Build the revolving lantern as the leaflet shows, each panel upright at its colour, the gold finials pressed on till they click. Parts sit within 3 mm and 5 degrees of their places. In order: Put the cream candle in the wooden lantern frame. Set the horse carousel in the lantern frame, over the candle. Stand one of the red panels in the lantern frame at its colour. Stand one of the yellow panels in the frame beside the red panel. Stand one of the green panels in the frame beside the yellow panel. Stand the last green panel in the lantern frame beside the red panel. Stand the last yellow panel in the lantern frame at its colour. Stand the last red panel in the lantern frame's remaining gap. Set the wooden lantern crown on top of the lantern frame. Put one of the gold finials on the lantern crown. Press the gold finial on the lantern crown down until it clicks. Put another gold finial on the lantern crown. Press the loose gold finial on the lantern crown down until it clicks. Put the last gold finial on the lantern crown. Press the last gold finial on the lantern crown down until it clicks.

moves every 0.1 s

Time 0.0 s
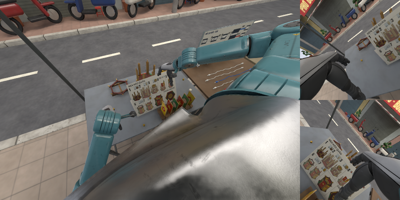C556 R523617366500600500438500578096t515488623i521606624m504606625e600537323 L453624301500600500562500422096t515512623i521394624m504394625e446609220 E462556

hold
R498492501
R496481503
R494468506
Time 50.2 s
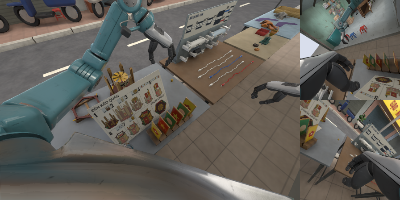C555 R634604320501600503464498593021t515529624i524565625m506565625e632546227 L510568343502600504401501514041t515482624i524428626m506425625e440566318 E515556

L502501482501519500500t500491500i500506500m500512500e496495501
L502502482501519499500t500490500i500506500m500505500e500499500
L502504483501518499500t500497500m500505500e498498501
L502505483501518499500t500496500e498497501
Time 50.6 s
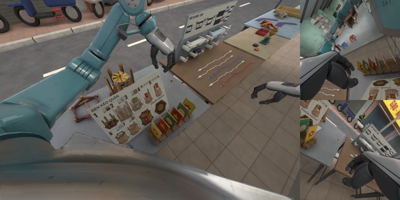C555 R634604320501600503464498593021t515529624i524565625m506565625e632546227 L511570336504600506409501540024t515474625i524435626m506434625e439564319 E515556

L502506484501519499500t500497499i500503499m500502499e501499500
L502507484501519499500t501485496i499507497m500507497e501498501
L502509485500518500500t500498500i500501500m500501500e500496502
L501509486500518499500t501491498i499504499m500505499
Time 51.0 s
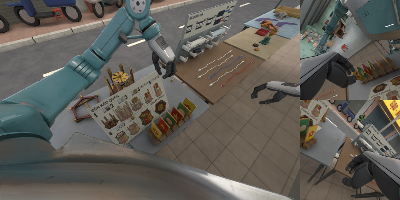C555 R634604320501600503464498593021t515529624i524565625m506565625e632546227 L512573329507600505423502564012t516466623i524439625m506438624e439563319 E515556

L501510487500519499500t499505502i500496502m501497502e504501500
L501511487501519499500i500497501e502497501
L502511487501518499500e503497501
L501512488500518498500m500499500e502498501
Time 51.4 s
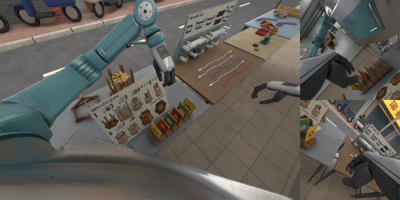C555 R634604320501600503464498593021t515529624i524565625m506565625e632545227 L513578323510599504444502583018t515469624i523436626m507436626e440562319 E515556

L501514488500518498500e503497501
L501514489500518498500t500501500e505499500
L502514488500519499500e505497501
L501515489500519499500e506497501
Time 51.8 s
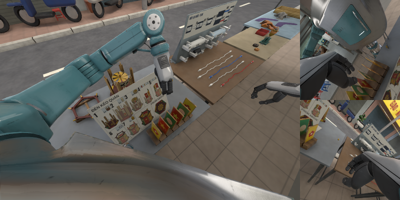C555 R634604320501600503464498593021t515529624i524565625m506565625e632545227 L513584318513599501470503595019t515470624i523436626m507436625e442562320 E515556

L501515490500518498500e508498501
L501516489500518498500e507497501
L501516489500519499500e508496501
L501515489500519499500e508494501
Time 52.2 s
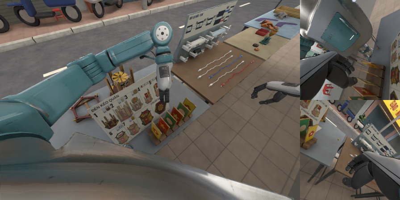C555 R634604320501600503464498593021t515529624i524565625m506565625e632546227 L514591313515599497497504600019t515470624i523436626m507436625e445560320 E515556

L502515490500518498500e509494501
L502516490500518498500e508494501
L501516490500518498500e510498500
L501516490500519498500e512497500
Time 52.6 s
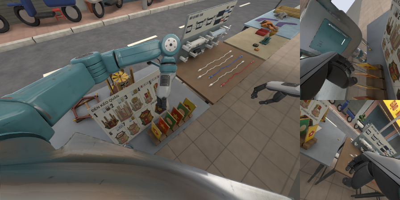C555 R634604320501600503464498593021t515529624i524565625m506565625e632546227 L515598309517598492525503597019t515470624i523436626m507436625e448559320 E515556

L502516489500519499500e512493500
L502516489500518499500e513489501
L502515489500518498500e513493500
L501515490500518498500e513498498
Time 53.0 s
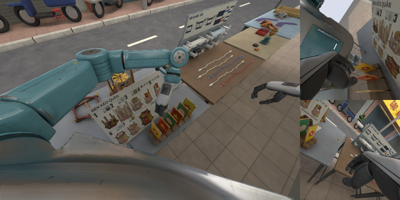C555 R634604320501600503464498593021t515529624i524565625m506565625e632545227 L515605304516598488551502586019t515470624i523436626m507436625e454555320 E515556

L501516490500519498500e514497498
L501516490500519498500e515499497
L502516490500518499500
L502515490500517499500
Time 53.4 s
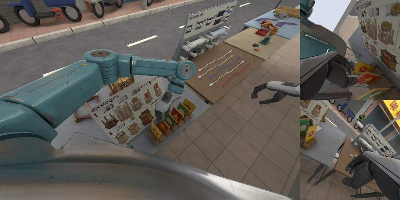C555 R634604320501600503464498593021t515529624i524565625m506565625e632546227 L516612299514598483572501569019t515470624i523436626m507436625e460556319 E515556

L501512492500514499500
L500509494500510499500
L501505497501506499500
hold
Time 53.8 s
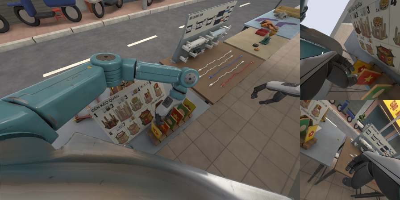C555 R634604320501600503464498593021t515529624i524565625m506565625e632546227 L516615297513597482581500559019t515470624i523436626m507436625e464558317 E515556

L500499500500500500500
hold
L500500500
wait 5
L500499500
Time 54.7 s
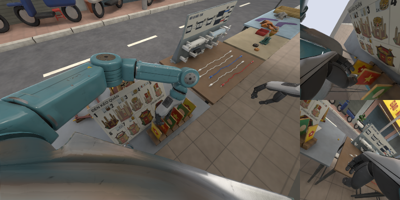C555 R634604320501600503464498593021t515529624i524565625m506565625e632546227 L516615297513597482581500559019t515470624i523436626m507436625e464558317 E515556

hold
hold
hold
L502506501t500497499i500502499m500501499
L504512502499500501500t501487497i499507498m499506498
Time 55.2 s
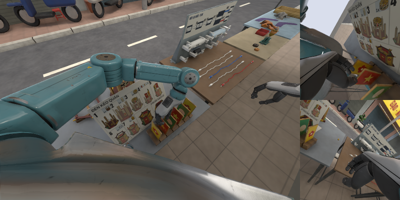C555 R634604320501600503464498593021t515529624i524565625m506565625e632546227 L516615297513597482581500559018t515470624i523437626m507436625e464558317 E515556

L504515501t500497499i500502499m500501499
L502515500499500501500t501487496i499507498m500506498
L500515500t500505502i501498501m500499502
L500513500t501496499i500502500m500502500
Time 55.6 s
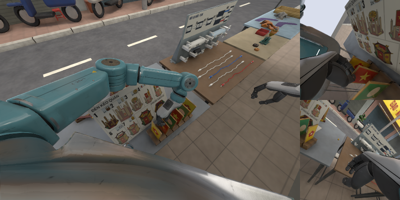C555 R634604320501600503464498593021t515529624i524565625m506565625e632546227 L517622298512597480581502559003t516460622i523442624m506441624e466562315 E515556

L500508500t501491497i500504499m500504499
Lt500505502i500498501m500499501
Lt499508502
Lt499511503i501495502m500496502
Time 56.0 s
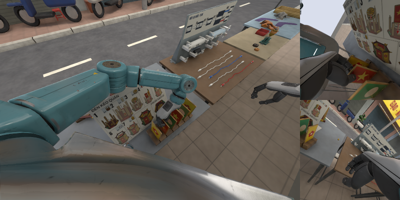C555 R634604320501600503464498593021t515529624i524565625m506565625e632546227 L517624298512597480581502559008t516464624i523440625m506440625e466563315 E515556

Lt499500501i501502500m500502500
Lt500495500i500506500m500505500
Lt500493500m500506500
Lt500494500i500506500m500505500
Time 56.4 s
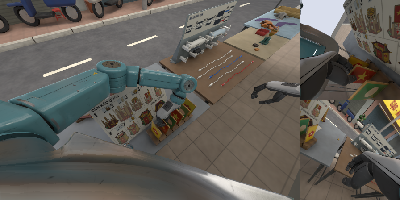C555 R634604320501600503464498593021t515529624i524565625m506565625e632546227 L517624298512597480581502559005t515463625i524443626m506443626e466563315 E515556

Lt500495500i500505500
Li500502499m500502499
Lt501496498i499503498m500503498
Lt501494497i499504498m500504498
